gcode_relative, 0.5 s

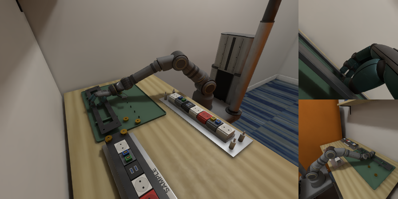R 717 -164 26, 64 0 -76, 76 0 64, 6, tips 14 31 104, 19 49 104, 4 50 104. Base. Camera 747 506 453, -40 -73 -55, -87 50 -3

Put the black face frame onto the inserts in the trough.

G91 G1 X-4.9 Y15.6 Z47.3 A0.1 B-1.2 C0.0 S0.0
M100 (index) -0.6 0.5 1.1
M100 (middle) -0.1 0.8 0.9
